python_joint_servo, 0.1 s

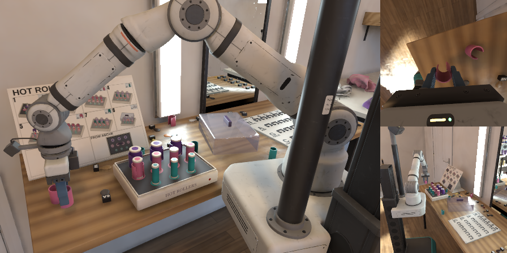R joints -81 49 81 0 49 -17, 164 629 82, 0 1 -100, 99 14 0, 36. Torso joints 489. Base. Camera -446 467 533, 88 -23 -41, -24 -97 3
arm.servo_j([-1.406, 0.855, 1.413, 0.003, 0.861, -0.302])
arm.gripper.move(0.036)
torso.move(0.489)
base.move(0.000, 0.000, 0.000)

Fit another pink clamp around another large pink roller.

arm.servo_j([-1.363, 0.738, 1.564, -0.002, 0.832, -0.604])
arm.gripper.move(0.026)
